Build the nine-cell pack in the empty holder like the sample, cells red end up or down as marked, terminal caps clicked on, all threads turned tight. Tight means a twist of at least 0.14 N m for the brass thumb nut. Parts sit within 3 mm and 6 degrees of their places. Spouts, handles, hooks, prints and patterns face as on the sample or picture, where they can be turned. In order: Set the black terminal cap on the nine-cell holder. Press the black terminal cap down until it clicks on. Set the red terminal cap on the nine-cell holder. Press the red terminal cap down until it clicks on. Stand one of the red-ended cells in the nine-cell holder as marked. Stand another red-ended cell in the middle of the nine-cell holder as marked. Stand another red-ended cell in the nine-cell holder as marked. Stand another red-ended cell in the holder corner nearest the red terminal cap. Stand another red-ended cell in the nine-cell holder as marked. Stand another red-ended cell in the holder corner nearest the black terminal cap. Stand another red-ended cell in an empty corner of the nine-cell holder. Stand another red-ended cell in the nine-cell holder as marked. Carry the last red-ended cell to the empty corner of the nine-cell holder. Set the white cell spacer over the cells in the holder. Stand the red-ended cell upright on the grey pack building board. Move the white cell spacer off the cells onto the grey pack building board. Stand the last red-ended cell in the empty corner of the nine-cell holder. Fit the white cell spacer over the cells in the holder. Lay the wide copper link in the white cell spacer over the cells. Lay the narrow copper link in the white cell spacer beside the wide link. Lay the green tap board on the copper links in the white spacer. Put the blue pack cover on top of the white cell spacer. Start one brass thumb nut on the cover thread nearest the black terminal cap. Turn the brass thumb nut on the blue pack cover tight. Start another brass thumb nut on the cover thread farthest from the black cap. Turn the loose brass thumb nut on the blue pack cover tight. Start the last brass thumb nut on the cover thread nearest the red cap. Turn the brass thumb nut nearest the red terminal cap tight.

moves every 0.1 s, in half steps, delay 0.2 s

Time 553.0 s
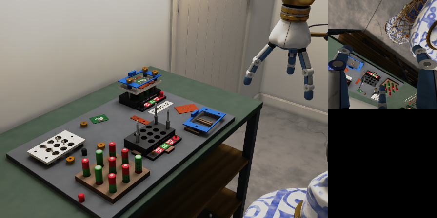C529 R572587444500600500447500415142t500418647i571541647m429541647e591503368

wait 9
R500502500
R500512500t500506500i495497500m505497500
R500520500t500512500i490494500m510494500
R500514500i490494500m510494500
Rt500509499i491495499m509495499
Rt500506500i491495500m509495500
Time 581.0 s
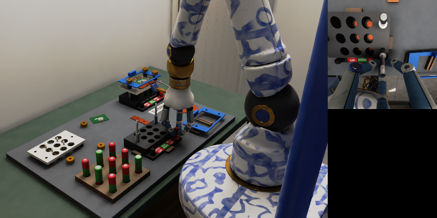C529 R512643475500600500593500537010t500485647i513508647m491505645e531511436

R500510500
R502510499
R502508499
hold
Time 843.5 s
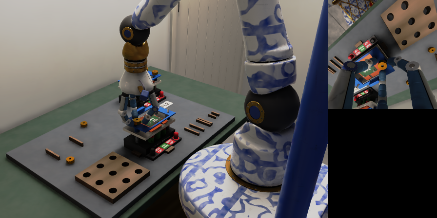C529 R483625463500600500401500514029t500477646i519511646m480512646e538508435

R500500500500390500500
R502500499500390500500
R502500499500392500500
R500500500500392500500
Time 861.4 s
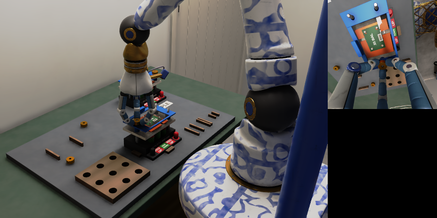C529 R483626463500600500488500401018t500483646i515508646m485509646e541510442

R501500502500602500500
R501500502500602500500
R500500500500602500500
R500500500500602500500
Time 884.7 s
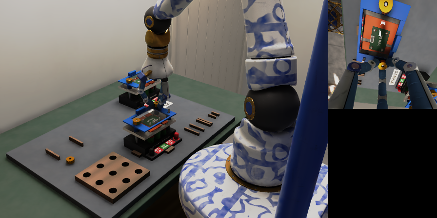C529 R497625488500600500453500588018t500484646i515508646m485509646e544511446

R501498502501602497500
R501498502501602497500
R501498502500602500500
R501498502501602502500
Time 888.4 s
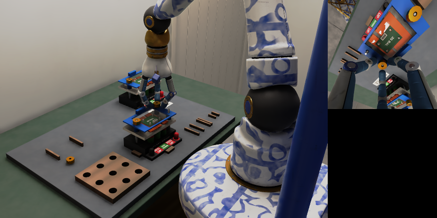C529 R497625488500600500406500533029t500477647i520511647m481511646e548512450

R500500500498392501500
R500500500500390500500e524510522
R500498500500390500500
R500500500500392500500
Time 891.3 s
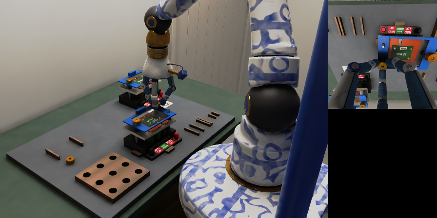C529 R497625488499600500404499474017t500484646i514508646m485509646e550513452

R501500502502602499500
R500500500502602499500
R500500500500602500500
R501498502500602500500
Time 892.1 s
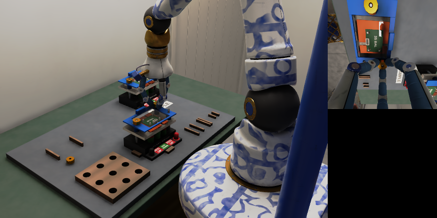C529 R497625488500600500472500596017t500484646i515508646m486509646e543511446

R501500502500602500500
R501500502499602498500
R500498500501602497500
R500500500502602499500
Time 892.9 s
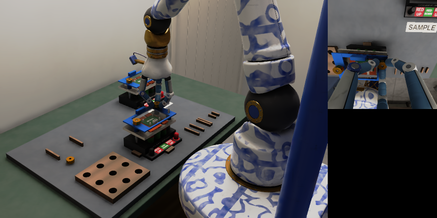C529 R497625488500600500595500530017t500484647i514508646m485508646e538510441

R502500499500594500500
R500500500500558500500
R500500500500522500500
Rt500508497i493496496m508494496
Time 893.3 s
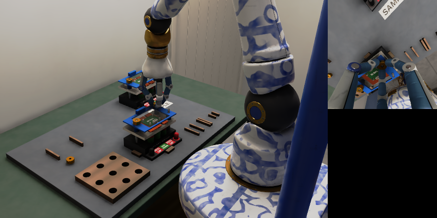C529 R497625488500600500590500457017t500484646i514508646m485508646e536510440

Rt500506497i494496497m507495497
Rt500505498i496497498m505497498
R500498500500494500500t500502499i498499499m502499499
R500500500500488500500t500499500i500501500m499500500
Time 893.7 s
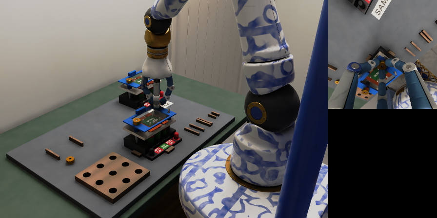C529 R497625488500600500586501448017t500484647i514508646m484508646e536510439

R500500500500476500500t500499500i501501500m499500500
R500500500500458500500t500498500m499501500
R500500500500428500500t500498500i502501500m498501500
R500500500500404500500t500495500i504502500m496503500
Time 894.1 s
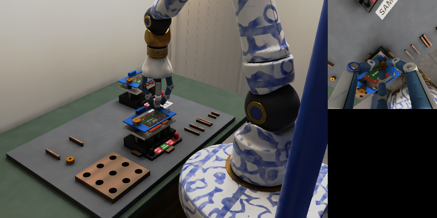C529 R497625488500600500592500461021t500482647i515510646m483509647e536510440

R500500500500394500500i504502500
R500500500500392500500m498502500
R502498499500392500500
R502498499498390501500i501500500
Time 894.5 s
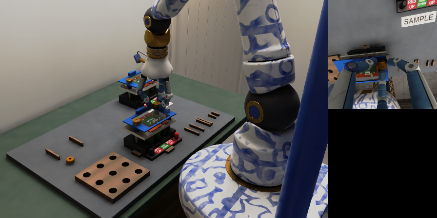C529 R497626488500600500595500531029t500477647i518511646m480511647e537510441

R500500500498390501500e517502515
R498500501500392500500
R501500502500392500500
R500500500500392500500
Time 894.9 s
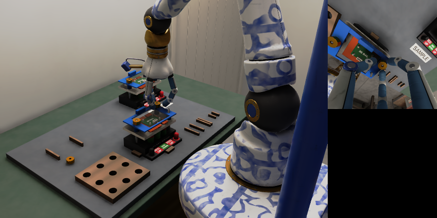C529 R497625488500600500541500591030t500477647i520512646m479512647e540510443

R500500500500390500500
R500500500500390500500
R502500499498392501500e521504517
R502500499498392501500
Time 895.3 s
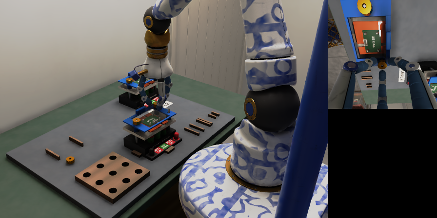C529 R497625488500600500451500587030t500477647i520512646m479512647e543511446

R501500502500390500500
R500500500500390500500
R500500500500392500500
R500498500500392500500
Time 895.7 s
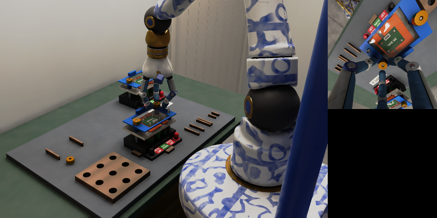C529 R497626488500600500406500533030t500477647i520512646m479512647e547512449

R500498500500392500500e524508522
R500500500500392500500
R500500500500392500500
R499500498500390500500
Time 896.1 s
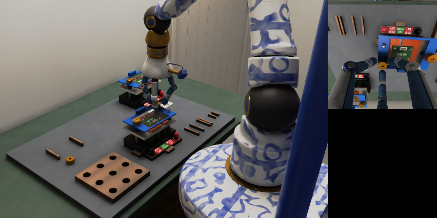C529 R497625488500600500412500453030t500477647i520512646m479512647e551513453

R500500500500390500500
R501500502500392500500
R500500500500392500500e532524534
R502500499500400500500
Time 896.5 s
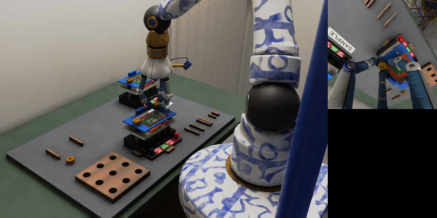C529 R497625488500600500475500403030t500477647i520512646m479512647e556516458

R500500500498438501500
R500500500500478500500
R500500500
R500500500500500500500
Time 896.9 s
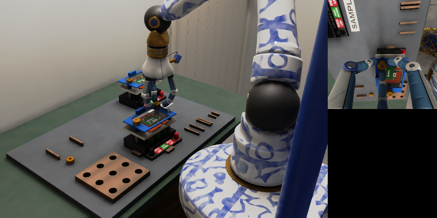C529 R497625488500600500533500406030t500477647i520512646m479512647e562520464

hold
hold
Rt500503500i498499500m503499500
R500498500t500506500i496497500m504497500
Rm504497500
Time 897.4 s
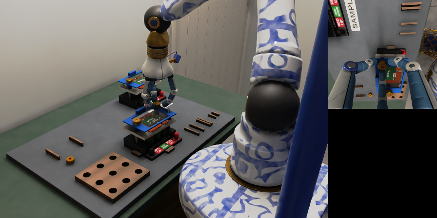C529 R497626488500600500533500406030t500477647i520512646m480512647e562520464

Rt500505500i496497500m504497500
Rt500502499i499499499m502499499
Rt500504498i495498498m506497497
Ri496498498
R500500500500502500500t500504498
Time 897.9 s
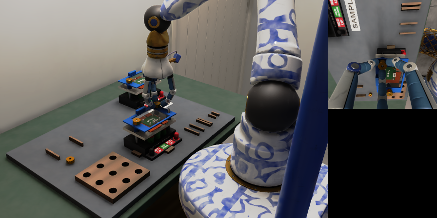C529 R497625488500600500533500406020t500483647i516509646m483509647e562520464

R500498500500506500500t500505498i495497498m506496497
R500498500500518500500t500506498i494497497m507496497
R500500500500536500500i493497497m507495497
R500500500500564500500
R499498498500588500500
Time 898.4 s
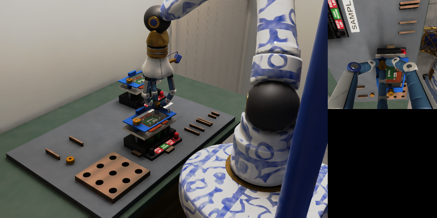C529 R497625488500600500527500404019t500484646i515508646m484509646e561520464

R499498498500600500500t500506497i492496497m508494496
R500500500500602500500t500507496i491496496m509494495
R500500500500602500500t500508496i490495495m510493495
R500500500500602500500
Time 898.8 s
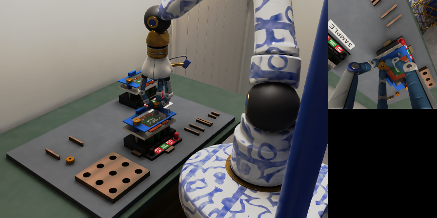C529 R497625488500600500467500406018t500484647i515508646m484509646e556516458

R500498500500602500500
R500498500500602500500i490496495
R498500501499602498500e484494487
R498500501499600498500
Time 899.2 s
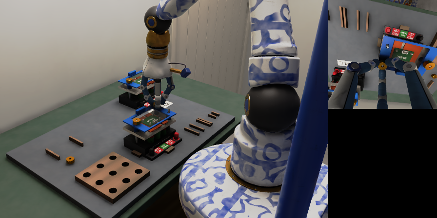C529 R497625488499600500410500456017t500484646i515507646m485509646e551513453

R498498501500602500500
R500498500502602499500
R501500502502602499500
R501500502500602500500
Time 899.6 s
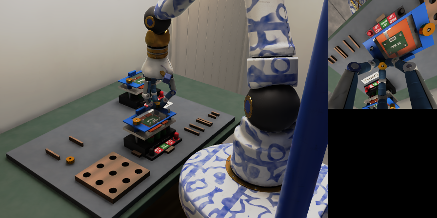C529 R497625488500600500405500531018t500484646i515507646m485508646e547512449

R501498502500602500500
R501500502500602500500
R501500502500602500500i489497495m509494495e491498494
R501500502500602500500
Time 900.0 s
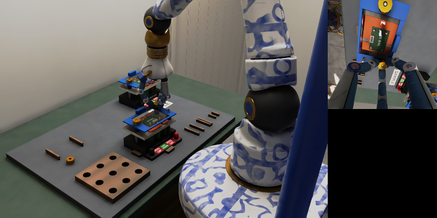C529 R497625488500600500454500589017t500484646i515507646m485508646e543511446

R501500502500602500500
R501498502500602500500
R501500502502602499500
R501500502501602497500
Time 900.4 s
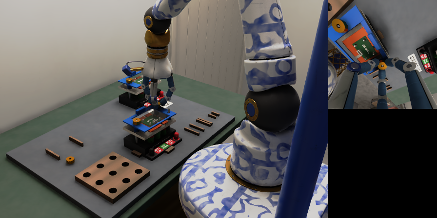C529 R496626488499600500529500596018t500483646i515508646m485508646e541510444

R501498502500602500500
R501500502500602500500
R502500499500602500500t500509496i491496496m511495495
R502500499500602500500e496500493
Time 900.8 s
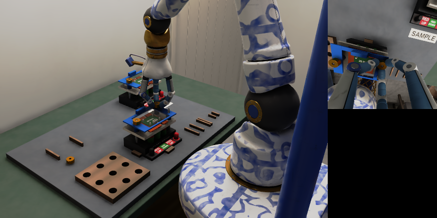C529 R496626488500600500588500548018t500483646i514508645m484508646e538510442

R502498499501602497500
R500498500499594498500
R500500500500558500500
R502500499500520500500
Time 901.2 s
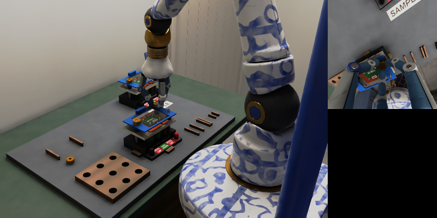C529 R497626488500600500596500473017t500483646i514508646m484508646e536510440

Rt500507497i493497497m509495496
R500500500500500500500t500506498i495498498m508496497
Rt500505498m506497497
R500500500500496500500t500502499i498499499m502499499
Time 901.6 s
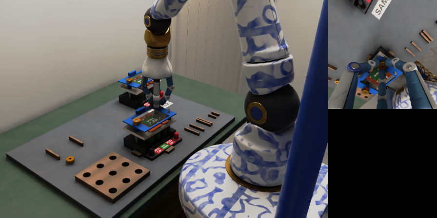C529 R497626488500600500586500449018t500484646i514508646m484508646e535510440

R500500500500490500500t500499500i500500499m499500500
R502500499500476500500i501500500
R502500499500456500500t500498500i502501500m499501500
R500500500500428500500t500498500i502501500m498502500
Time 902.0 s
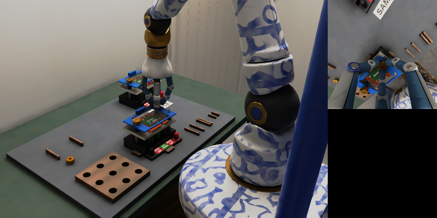C529 R497626488500600500590500457020t500482647i515509646m483509647e536510440

R500500500500404500500t500496500i503502500m497502500
R500498500500394500500m498501500
R500498500501392502500m499501500
R500500500501390502500i502501501e518500512
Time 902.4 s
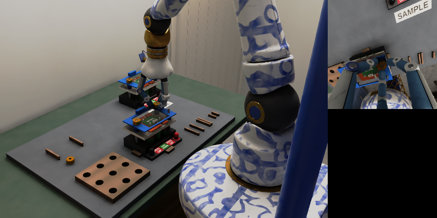C529 R497626488500600500598500521027t500479647i518510646m481510647e537510441

R500500500500390500500t500499500
R500500500500392500500
R500500500498392501500m499501500
R500500500498390501500
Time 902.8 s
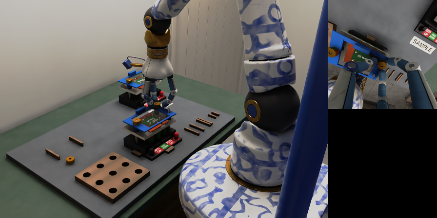C529 R497626488500600500559500581029t500477647i519511647m480511647e540510443

R500500500500390500500
R500500500500392500500
R500500500500392500500
R500500500500390500500e518504517
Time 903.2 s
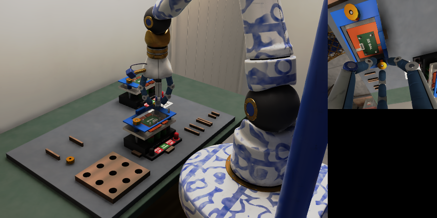C529 R497626488500600500471500596030t500477647i519511647m480512647e543511446

R500498500500390500500
R501498502500392500500
R502500499500392500500
R502500499500392500500
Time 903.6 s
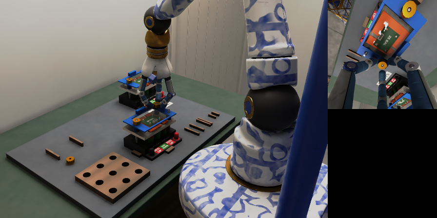C529 R497625488500600500410500543030t500477647i519511647m480512647e546512449

R500500500500390500500e521508522
R500500500500390500500
R500500500500392500500
R500500500500392500500
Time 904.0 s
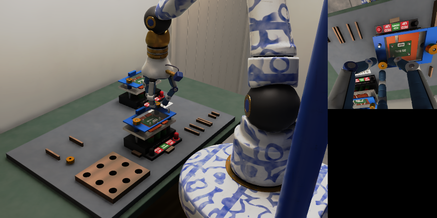C529 R497626488500600500407500462030t500477647i519511647m480512647e551513453

R500500500499392498500
R500500500500392500500e529518529
R500500500500392500500
R500498500500392500500
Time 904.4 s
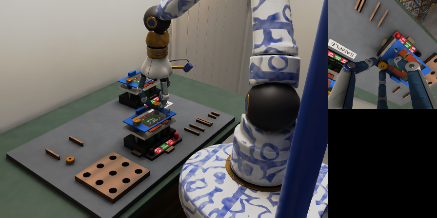C529 R497626488500600500455500411030t500477647i519511647m480512647e554515456

R500500500500398500500
R500500500500436500500
R500500500500478500500
hold
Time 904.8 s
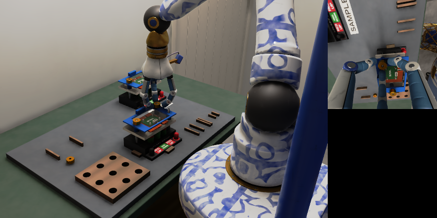C529 R497626488500600500529500404030t500477647i519511647m480512647e560519463

hold
Rt500503500i497499500m503499500
Rt500505500i496497500m505498500
R500500500498502501500t500505500i495497500
R500500500498506501500t500505500i495497500m504497500
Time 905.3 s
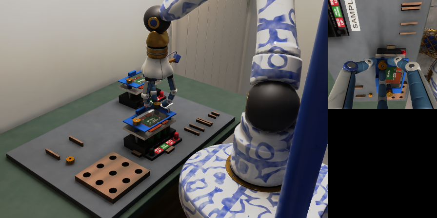C529 R497626488500600500533500406029t500477647i519511647m480512647e561520464

R500500500500518500500t500502499i498499499m502498499
R500500500502536499500t500504498i494497497m506496497
R499500498500564500500t500507497i490495495m510494495
R500500500500592500500t500508496i489494494m510494494
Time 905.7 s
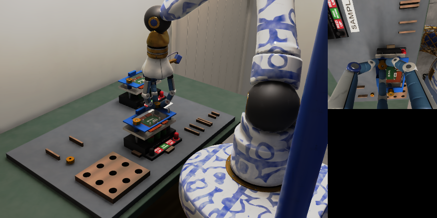C529 R497626488500600500523500403020t500483647i515509647m484510647e560519462

R500500500500604500500m509494495
R500498500500604500500m509494495
R500498500500606500500t500507497e478488481
R500498500499606498500
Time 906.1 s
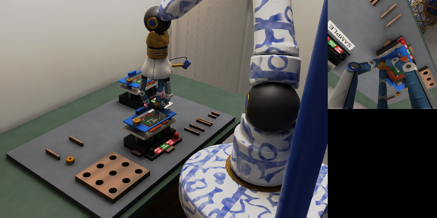C529 R497626488500600500465500406017t500484646i515508646m486509646e556516458

R500500500500606500500
R500498500500604500500
R500498500500606500500
R498500501500606500500
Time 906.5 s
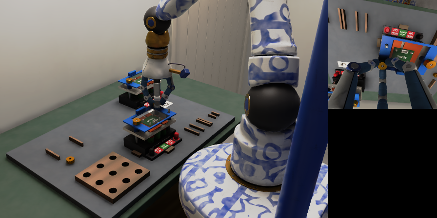C529 R497626488500600500409500460017t500484646i515507646m486509646e551513453

R500498500500606500500i488498495m507492496
R500498500499606498500
R500500500499606498500i487500495m505491496
R498500501500606500500t500505498i490503497m501491498
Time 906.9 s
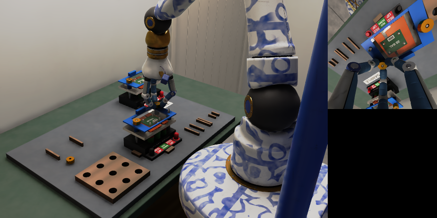C529 R497626488499600500411500546017t500483646i516505646m487511646e545511448

R498498501502606499500t500506497i488504496m502489497e491498489
R500498500502606499500t500507497i487504496m502488496
R501500502500606500500t500508496i487503495m503486495
R501500502500606500500i487504496
